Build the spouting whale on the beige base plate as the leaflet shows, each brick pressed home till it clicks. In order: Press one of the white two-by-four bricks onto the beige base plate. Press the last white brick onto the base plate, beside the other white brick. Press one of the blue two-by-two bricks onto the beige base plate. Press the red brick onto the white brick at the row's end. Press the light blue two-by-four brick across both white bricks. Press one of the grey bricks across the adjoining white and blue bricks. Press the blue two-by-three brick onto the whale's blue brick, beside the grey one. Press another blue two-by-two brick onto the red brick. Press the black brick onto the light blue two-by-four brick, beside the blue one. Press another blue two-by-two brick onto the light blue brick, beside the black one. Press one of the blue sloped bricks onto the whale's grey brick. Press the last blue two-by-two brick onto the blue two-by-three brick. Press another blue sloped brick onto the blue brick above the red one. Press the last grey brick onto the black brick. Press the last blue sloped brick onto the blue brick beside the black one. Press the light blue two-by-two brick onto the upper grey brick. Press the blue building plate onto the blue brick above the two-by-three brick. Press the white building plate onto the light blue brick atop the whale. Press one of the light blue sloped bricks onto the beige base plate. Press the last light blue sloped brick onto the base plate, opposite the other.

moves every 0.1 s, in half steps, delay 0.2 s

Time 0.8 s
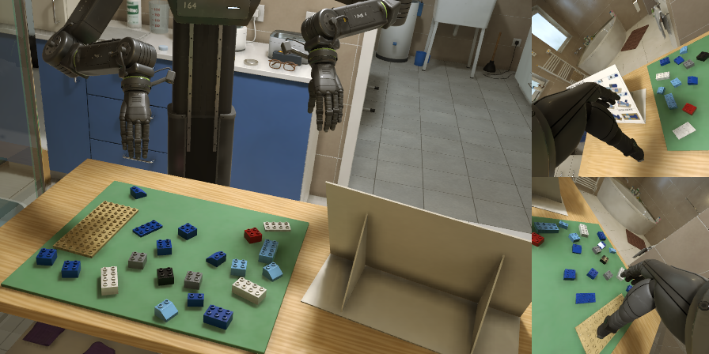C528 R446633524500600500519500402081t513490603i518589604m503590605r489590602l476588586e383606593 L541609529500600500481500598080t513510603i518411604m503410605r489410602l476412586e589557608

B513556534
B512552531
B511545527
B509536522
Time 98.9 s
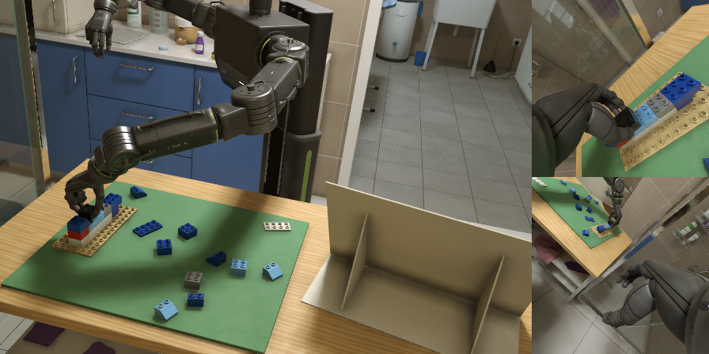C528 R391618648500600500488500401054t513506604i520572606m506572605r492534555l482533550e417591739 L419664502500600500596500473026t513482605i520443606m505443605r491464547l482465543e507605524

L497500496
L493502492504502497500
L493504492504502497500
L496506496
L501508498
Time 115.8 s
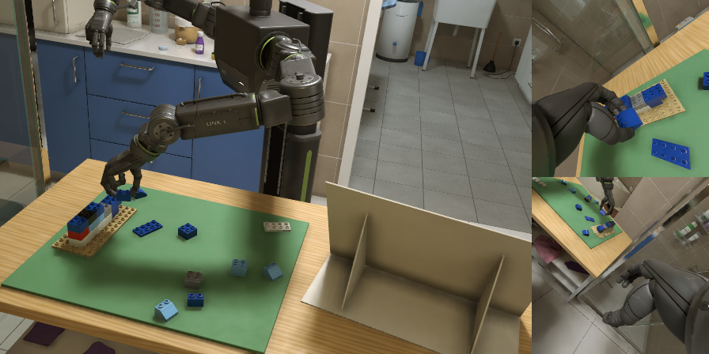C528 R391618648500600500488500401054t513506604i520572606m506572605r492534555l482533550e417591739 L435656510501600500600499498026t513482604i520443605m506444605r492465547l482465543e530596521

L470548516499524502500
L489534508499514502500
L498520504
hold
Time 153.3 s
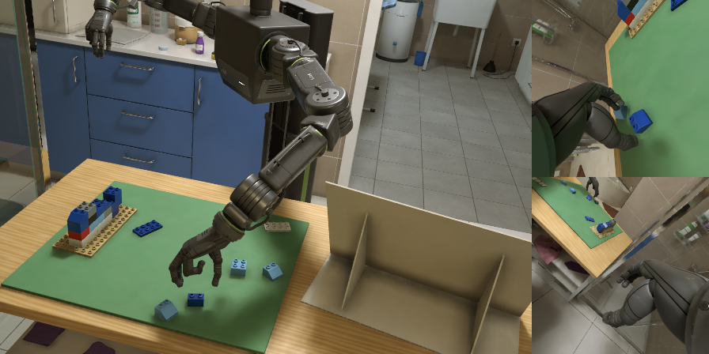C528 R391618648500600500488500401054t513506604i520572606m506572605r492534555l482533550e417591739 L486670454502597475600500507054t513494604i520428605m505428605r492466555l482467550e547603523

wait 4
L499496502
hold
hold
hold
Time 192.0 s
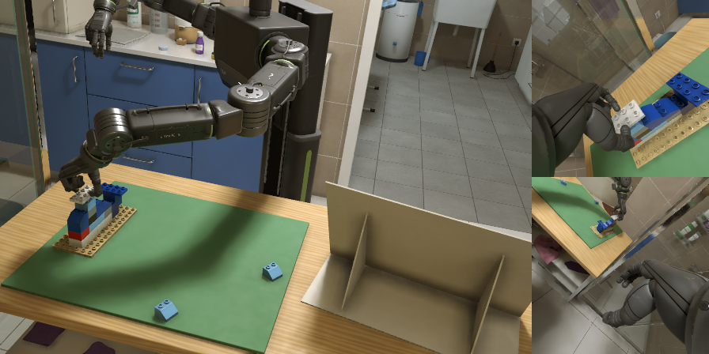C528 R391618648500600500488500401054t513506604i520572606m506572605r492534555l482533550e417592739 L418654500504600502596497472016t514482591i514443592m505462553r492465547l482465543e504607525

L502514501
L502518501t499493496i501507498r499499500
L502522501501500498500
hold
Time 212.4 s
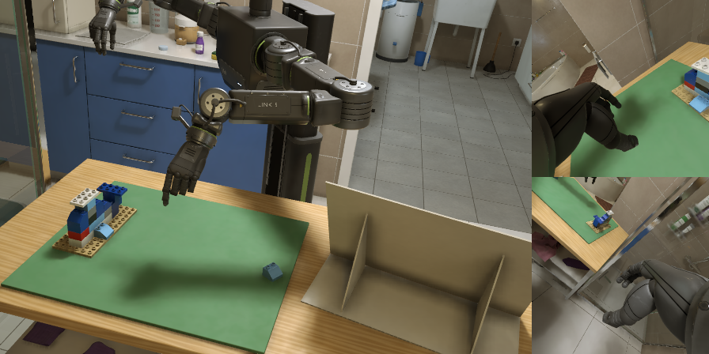C528 R392618654500600500481500402054t513506604i520572606m506572605r492534555l482533550e424591744 L468644492480598506527500596036t513494604i512428605m505464562r492466555l482467550e558598525

L443500521500510500500 B499501519
L440500522499510502500 B500501520
L437498522499512502500 B500501521
L435498523499512502500 B499501522
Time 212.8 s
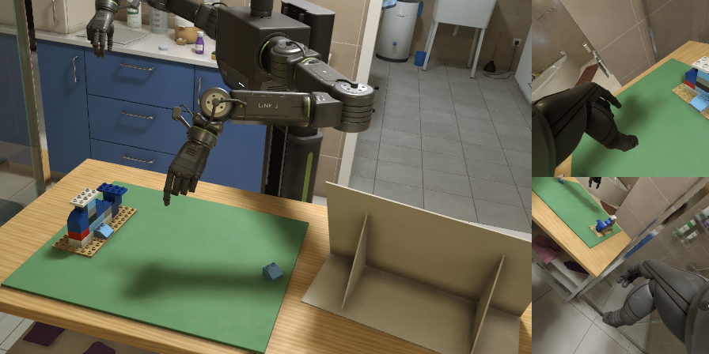C528 R392618647500600500487500401054t513506604i520572606m506572605r492534555l482533550e420591738 L468644492480598506527499596036t513494604i512428605m505464562r492466555l482467550e559599524

L435498523500512500500 B499501522
L434498525500512500500 B499501523
L431498526500512500500 B499501523
L429500525499512502500 B499501524
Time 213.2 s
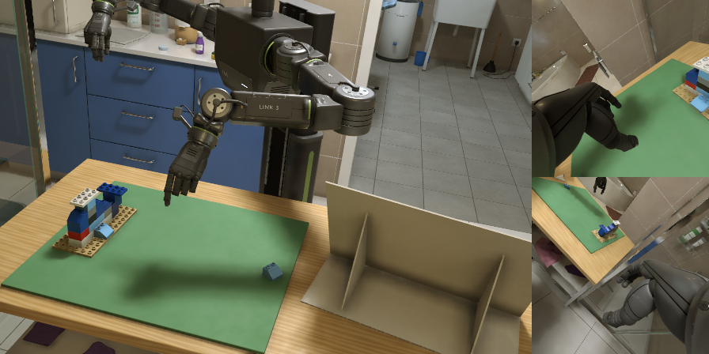C528 R393618638500600500493500400054t513506604i520572606m506572605r492534555l482533550e415591731 L469644492480598506527500596036t513494604i512428605m505464562r492466555l482467550e560601523

L428498527499514502500 B499501524
L428498527499514502500 B499501524
L427498526500514500500e437502482 B499501524
L426498528500512500500e435502483 B499502525
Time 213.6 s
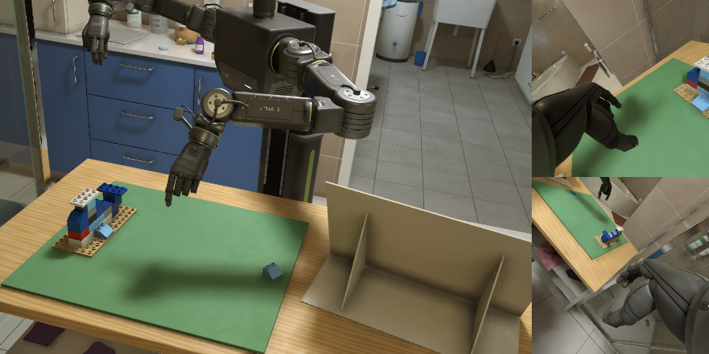C528 R394618630500600500500500400054t513506604i520572606m506572605r492534555l482533550e410591724 L469644492480598506526500596036t513494604i512428605m505464562r492466555l482467550e560602523

L424498527500512500500e436502484 B499502525
L427500526500514500500e434500485 B499501525
L427498526499514502500e437504487 B499501524
L426498528499514502500e435506488 B500501524
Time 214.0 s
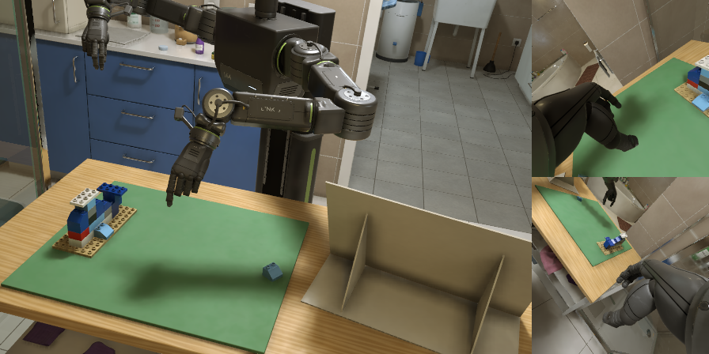C528 R397618620500600500508500400054t513506604i520572606m506572605r492534555l482533550e405591715 L470644492480598506526499597036t513494604i512428605m505464562r492466555l482467550e561603523

L426498528499512502500e436506488 B500501524
L427500526500512500500 B499501524
L427500526500512500500 B499501524
L428498527499514502500 B499501524
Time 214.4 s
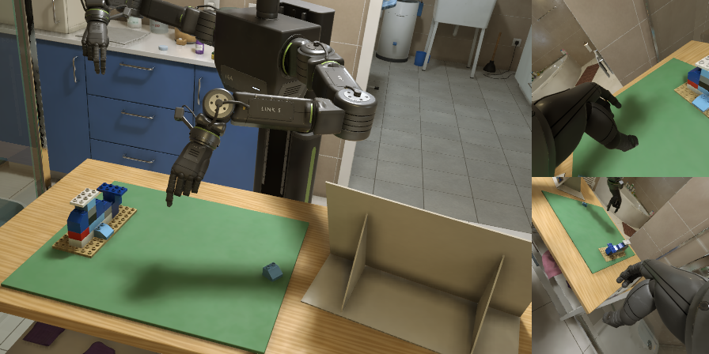C528 R400618612500600500515500401054t513506604i520572606m506572605r492534555l482533550e401591706 L470644491480598506526500597036t513494604i512428605m505464562r492466555l482467550e561603524

L429498525499514502500 B499501523
L432498524499512502500 B499501522
L432498524500512500500 B499501522
L435498523500512500500 B499501522
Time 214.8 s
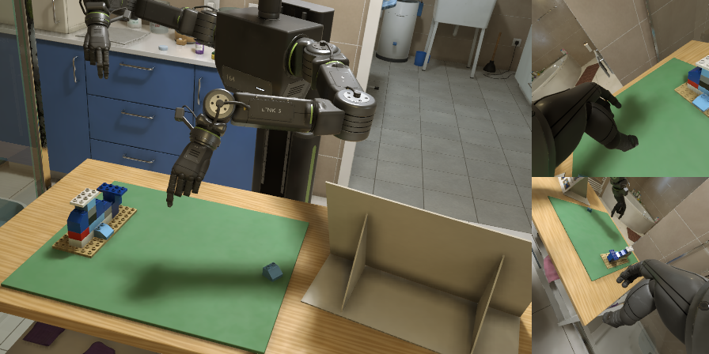C528 R403618603500600500522500402054t513506604i520572606m506572605r492534555l482533550e398591698 L470644491480598506526500597036t513494604i512428605m505464562r492466555l482467550e561604525

L437498522500512500500 B499501521
L440498522499510502500e446496496 B499501520
L440498522499510502500 B500501519
L443498521499510502500 B500501518
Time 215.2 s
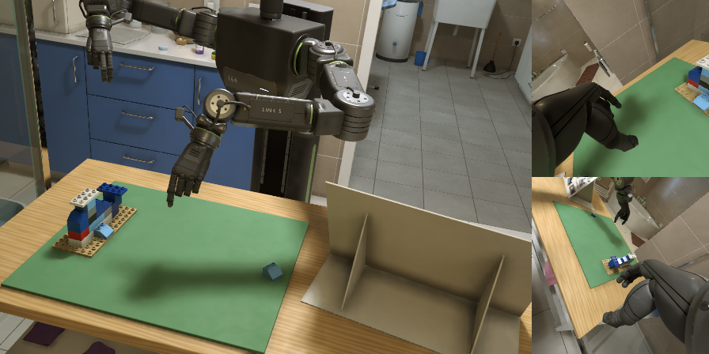C528 R407618595500600500529500404054t513506604i520572606m506572605r492534555l482533550e395591689 L470644491480598506526499597036t513494604i512428605m505464562r492466555l482467550e560605527

L446500518500510500500 B499501517
L451498518500510500500 B499501516
L453498519499508502500 B500501516
L456498516499508502500 B500501515
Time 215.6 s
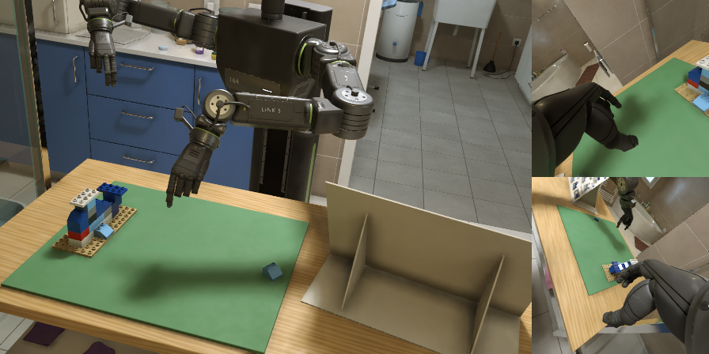C528 R411618588500600500534500406054t513506604i520572606m506572605r492534555l482533550e394592682 L470644491480598506526499597036t513494604i512428605m505464562r492466555l482467550e560604528

L459500515500508500500 B499500513
L462498514500508500500 B499500512
L466498514 B500501511
L470498512499504502500 B500501510
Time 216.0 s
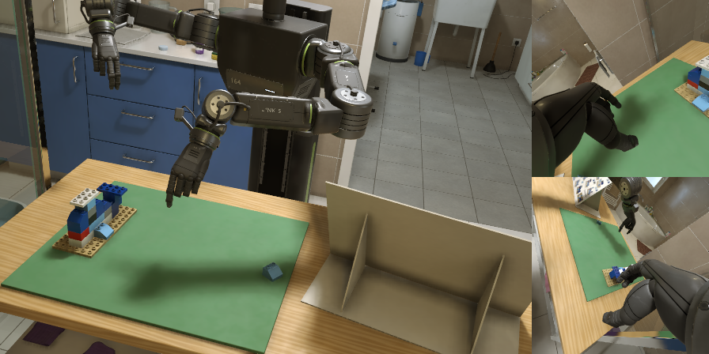C528 R414618584500600500538500408054t513506604i520572606m506572605r492534555l482533550e393592676 L470644491480598506526499597036t513494604i512428605m505464562r492466555l482467550e559605530

L473500509500504500500 B499500509
L478500509500504500500 B499500508
L482498509500504500500 B500500506
L485498508 B500500505
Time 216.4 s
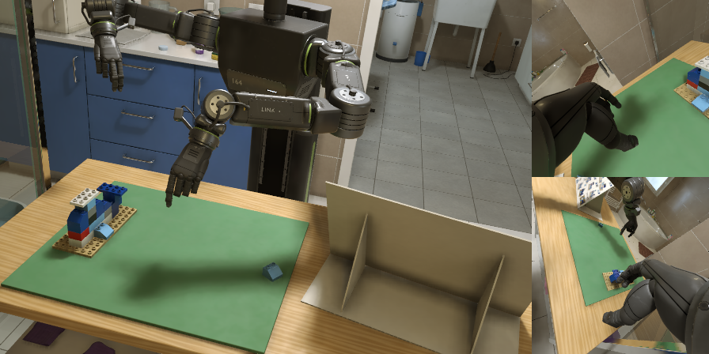C528 R416618581500600500541500409054t513506604i520572606m506572605r492534555l482533550e392592672 L469644492480598506526499597036t513494604i512428605m505464562r492466555l482467550e559605531

L488498505 B500500504
L492498503500502500500
L496498503 B500501501
hold
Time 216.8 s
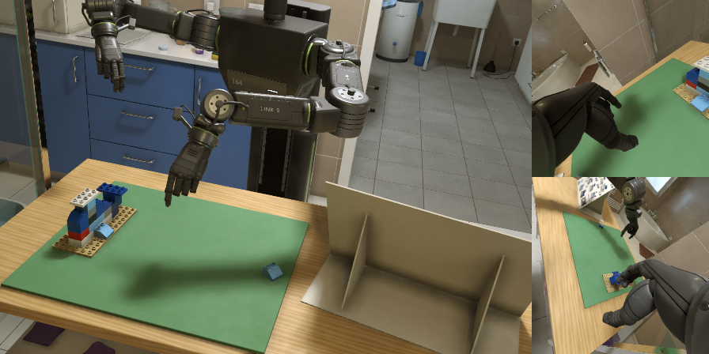C528 R417618579500600500542500409054t513506604i520572606m506572605r492534555l482533550e392592670 L469644492480598506526499597036t513494604i512428605m505464562r492466555l482467550e558605532

hold
hold
hold
L521492497497506492500
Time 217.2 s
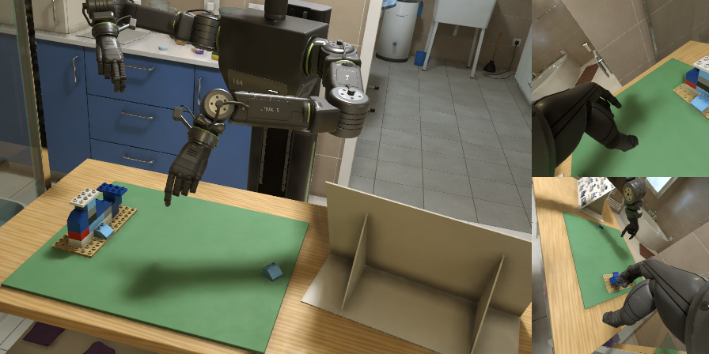C528 R418618579500600500542500409054t513506604i520572606m506572605r492534555l482533550e392592670 L469644492480598506526499596036t513494604i512428605m505464562r492466555l482467550e558605532

L547490492496514487500
L579506486492522476500
L602528479488528470500
L616546478486530466500
L622556476484532465500e578506510
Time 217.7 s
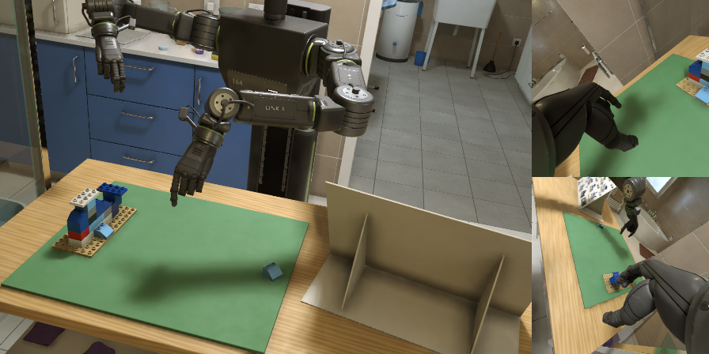C528 R417618579500600500542500409054t513506604i520572606m506572605r492534555l482533550e392592670 L474643491487599505532500595036t513494604i512428605m505464562r492466555l482467550e562604532

L625560478482534464500e581504513
L624560479481534466500
L624562479479534465500
L623562478479532467500
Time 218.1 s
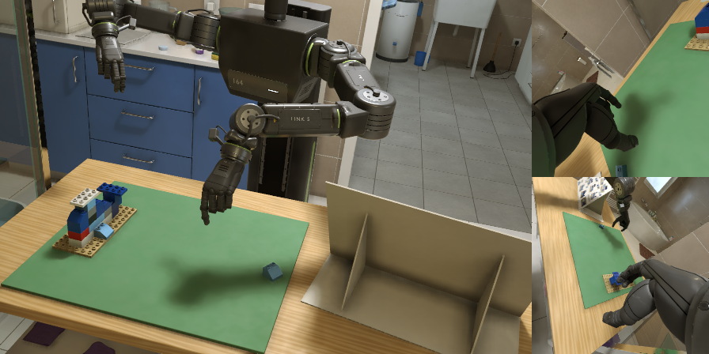C528 R418618579500600500542500409054t513506604i520572606m506572605r492534555l482533550e392591670 L491650487503600498546501589036t513494604i512428605m505464562r492466555l482467550e575605533

L614562481479530470500
L599560485479528474500
L574556490483522480500
L547546495487516485500
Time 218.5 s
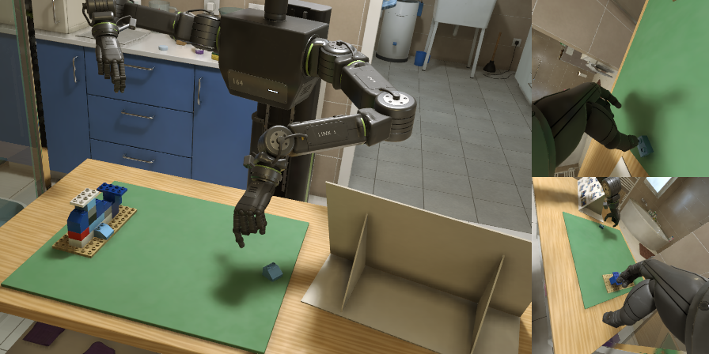C528 R418618579500600500542500409054t513506604i520572606m506572605r492534555l482533550e392592670 L513661482521596482563500578036t513494604i512428605m505464562r492466555l482467550e588607537

L525532499491510491500
hold
hold
hold
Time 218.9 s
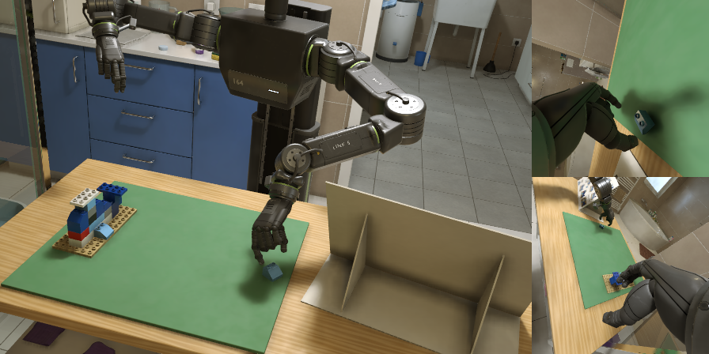C528 R418618579500600500542500409054t513506604i520572606m506572605r492534555l482533550e392592670 L522669480528592473571500571036t513494604i512428605m505464562r492466555l482467550e593609540

hold
L502510501t500496500i500503500
L500522500t500494500i500505500
L500538500i500505500e487510496
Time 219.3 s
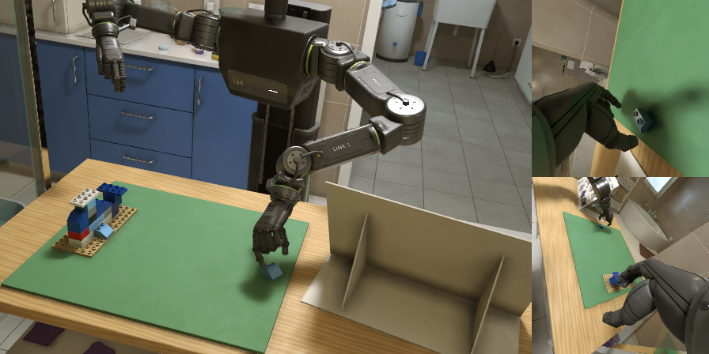C528 R418618579500600500542500409054t513506604i520572606m506572605r492534555l482533550e392592670 L523670480528591471572500570036t513494604i512428605m505464562r492466555l482467550e594610540

L500546500t500495500i500505500
L502538501t500496500i500505500
Lt500496500i500505500
Lt500496500i500505500
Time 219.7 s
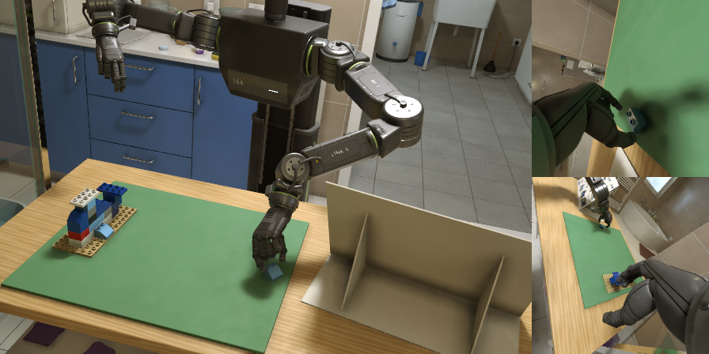C528 R418618579500600500542500409054t513506604i520572606m506572605r492534555l482533550e392591670 L523674480528591471572500570028t513489604i512432605m505464562r492466555l482467550e592611539

Lt500496500i500505500
Li500505500
Lt500496500i500505500
Li500501500
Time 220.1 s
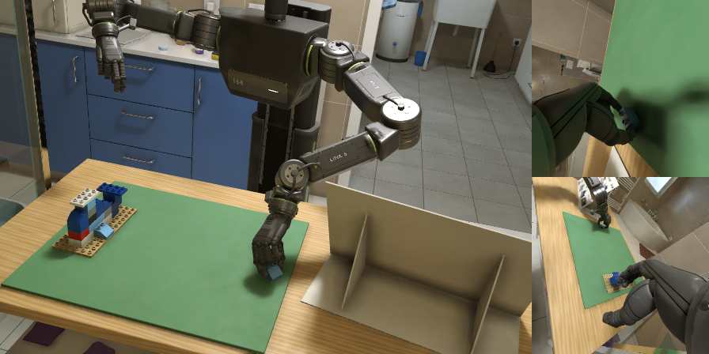C528 R418618579500600500542500409054t513506604i520572606m506572605r492534555l482533550e392591670 L523678480528591471572500570020t513484604i512439605m505464562r492466555l482467550e592612539

Lt500496500i501505499
L501496503t501490498i502512497m500500498r500500498l500500498
L501494503t501485496i502517495m500500497
Lt501484496r500500497
L499492502500502500500t501483496i502516495m500500497l501500498
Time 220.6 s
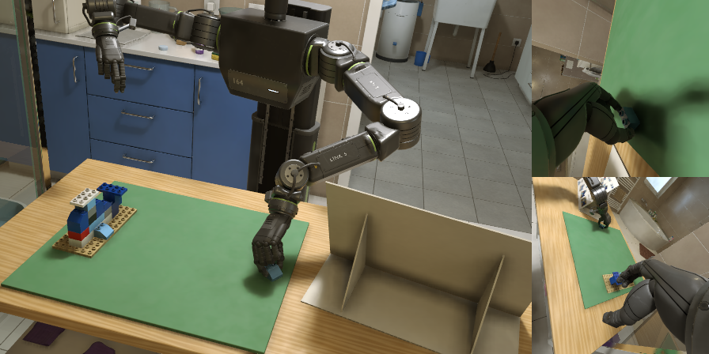C528 R418618579500600500542500409054t513506604i520572606m506572605r492534555l482533550e392591670 L523678480528591471572500570017t513482604i513442605m505464561r492466555l482467550e592612539

L492474507500512500500r500500498
L479456516500526500500m500500497r500500498l501500498
L451456531500548500500
L423468547500566500500m500500497r500500498l500500498
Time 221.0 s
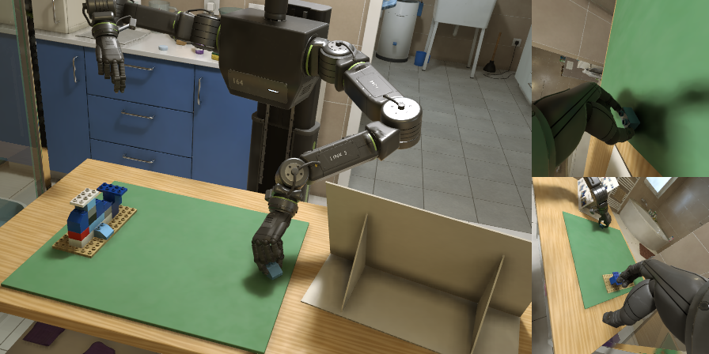C528 R418618579500600500542500409054t513506604i520572606m506572605r492534555l482533550e392591670 L523677480528591470572500569016t513482604i512443605m506463558r492467552l483467547e592612539

L404486557500578500500
L395496562502584501500m500500498r500500498l500500498e464482482
L392500564502586501500
L390502564501586503500
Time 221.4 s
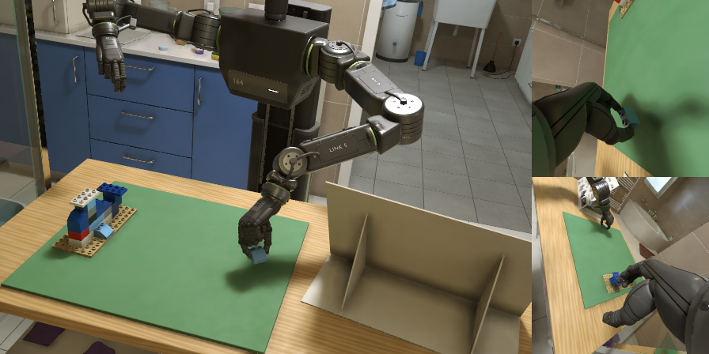C528 R418618579500600500542500409054t513506604i520572606m506572605r492534555l482533550e392591670 L514671485520591464588500548016t513481604i512443605m506463555r492467550l483467545e592609539

L390502564501586503500m500499499r500499499l500499499
L390502564499588502500
L389502561499588502500
L389504561499586502500
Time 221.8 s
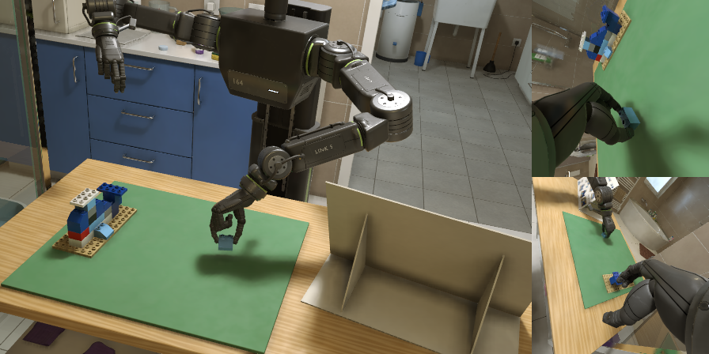C528 R418618579500600500542500409054t513506604i520572606m506572605r492534555l482533550e392591670 L494672496500592460600499498016t513481604i512443605m506463553r492467548l482467544e584606535

L395510559501584503500r499499499l500499500
L403516555501578503500
L429526543503562504500
L456532530503542504500
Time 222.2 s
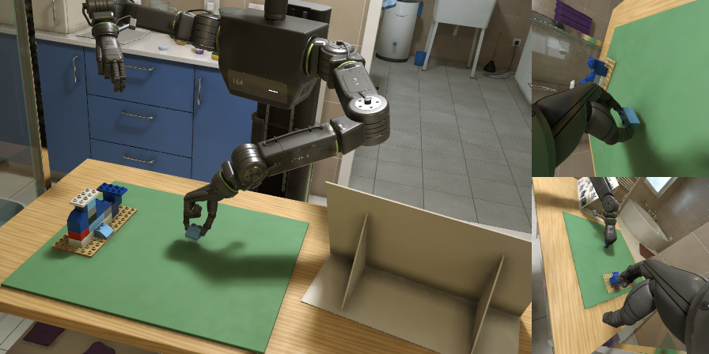C528 R418618579500600500542500409054t513506604i520572606m506572605r492534555l482533550e392591670 L479673504484591463591498458016t513481604i512443605m506462553r492466548l482466543e570610533

L481526515501524503500
L494516508
hold
hold
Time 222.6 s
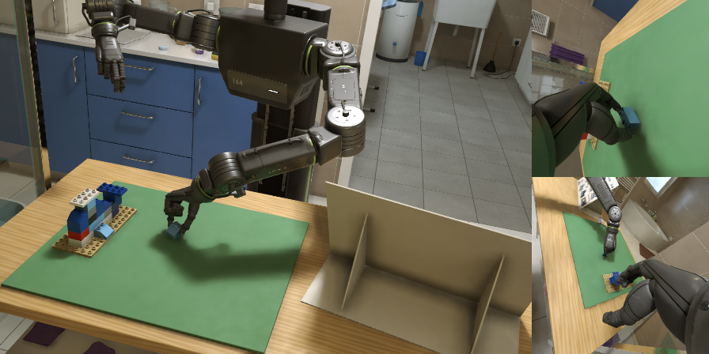C528 R417618579500600500542500409054t513506604i520572606m506572605r492534555l482533550e392592670 L467677510472592472571500430016t513481604i512443605m506462553r491465547l482465543e560618534

hold
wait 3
Rt500498500i499503500m499496499
Rt500493500i497508500m498483492
Rt500487500i495513499m499471477
